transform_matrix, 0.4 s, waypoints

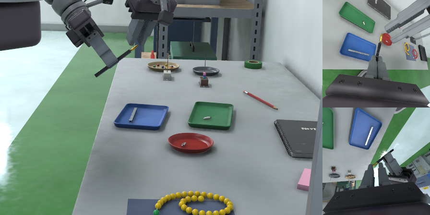R 469 -80 999, 11 54 -83, -94 32 8, 16. L 437 -30 944, 11 -73 -68, -75 -51 42, 6. Camera -375 -872 1201, 73 61 -30, 65 -76 3
right matrix: -0.315 -0.943 0.111 0.469 -0.777 0.323 0.541 -0.080 -0.545 0.084 -0.834 0.999; gripper: 0.016
left matrix: 0.649 -0.753 0.108 0.437 -0.466 -0.505 -0.727 -0.030 0.602 0.421 -0.678 0.944; gripper: 0.006

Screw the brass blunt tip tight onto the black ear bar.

right matrix: 0.211 -0.972 0.106 0.464 -0.731 -0.085 0.677 -0.087 -0.649 -0.220 -0.728 0.999
left matrix: 0.078 -0.992 0.097 0.465 -0.661 -0.124 -0.740 -0.021 0.746 -0.007 -0.666 0.937; gripper: 0.000
